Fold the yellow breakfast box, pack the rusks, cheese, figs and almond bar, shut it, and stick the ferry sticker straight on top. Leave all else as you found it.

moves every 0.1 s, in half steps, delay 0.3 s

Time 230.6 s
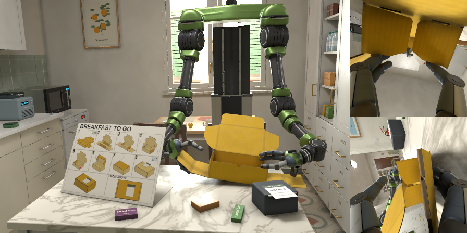C510 R519607571582534454471594516092t500445645i512554647m488554647e507562663 L590608563403512521480511403071t500545646i512456647m488458646e637563647

R467518507506504509500m500499500 L497506506i500498500m500498500
R467516507506502509500 L496506507t500501500m500498500
R469516505504502507500 L494506506t500501500
R479510504m500500499 L493506507500500500500
L491504506i500499500m500499500
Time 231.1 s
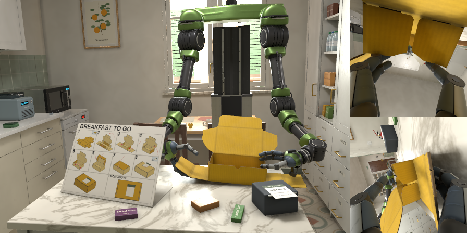C510 R513611572579541454465591521091t500445645i512554647m488553647e505561664 L590608563403512521480511403073t500546646i512455647m488456647e636563647

R497502503 L491504506497500500500t500501500
R500498503 L493504507m500499500
R504486501499500499500m500500499
R507472501499498496500m500500501 L496504507
R510462501497498494500m500500501 Lt500501500
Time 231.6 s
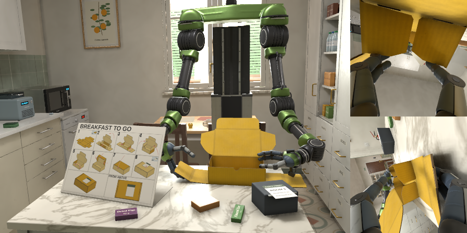C510 R509613572577544454463590522092t500445645i512554647m488553646e503561663 L588608564403512521480510403074t500546646i512454646m488455647e636564647

R513456501496496493500
R517456500494496491500
R521458499494496491500m500496500
R525460497494498491500
R527464499496498490500m500495500
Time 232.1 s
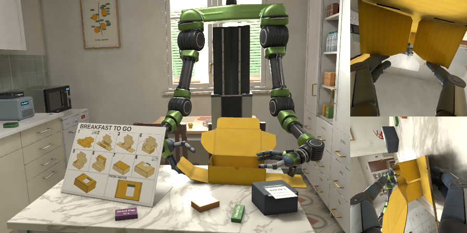C510 R511607572579540454465591520093t500445645i512554647m488556647e504562665 L588608564403512521480510403076t500547645i512454646m488454647e636564648

R521474499
hold
Rm500496501
R501498501499500499500
Rm500496501
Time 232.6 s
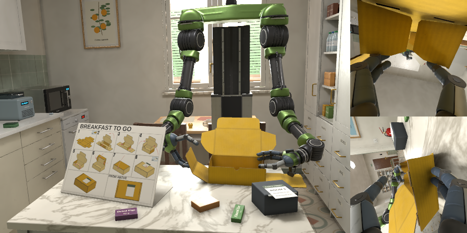C510 R515600572582535455469594517092t500445645i512554647m488555646e507563667 L588608564403512521480510402077t500548645i512454646m488454647e636564648

R501498501
R508492500499500499500
R518480499499498496500
R533470496496498493500
R542466495496498493500
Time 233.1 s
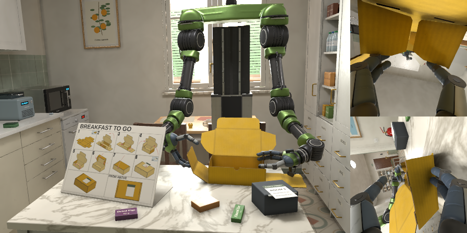C510 R515599572582534455470594516092t500445645i512554647m488553647e507563666 L588608564403512521480510403077t500548645i512454646m488454647e636564648

R548466495496498493500m500498500
R552470493496496493500
R554476492497496491500
R557482492
R554490492497498494500
